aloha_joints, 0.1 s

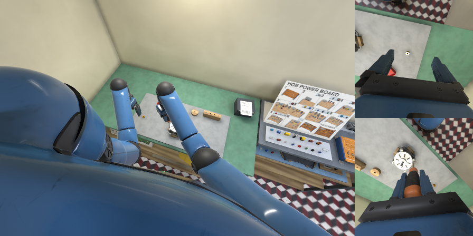R joints -53 39 64 0 -103 -4, 427 242 222, 0 0 -100, -84 55 0, 30. L joints 40 11 99 0 -109 -34, 400 480 165, 0 0 -100, -10 99 0, 94. Torso joints 803. Base. Head 25 60. Camera 89 28 912, 45 21 -87, 43 -90 0
[0.690, 0.186, 1.722, -0.002, -1.908, -0.589, 1.00, -0.922, 0.680, 1.122, -0.002, -1.801, -0.068, 0.32, 0.803, 0.000, 0.000, 0.000, 0.441, 1.053]

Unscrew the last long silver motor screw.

[0.690, 0.188, 1.719, -0.002, -1.908, -0.589, 1.00, -0.921, 0.678, 1.116, -0.001, -1.793, -0.575, 0.26, 0.803, 0.000, 0.000, 0.000, 0.438, 1.053]
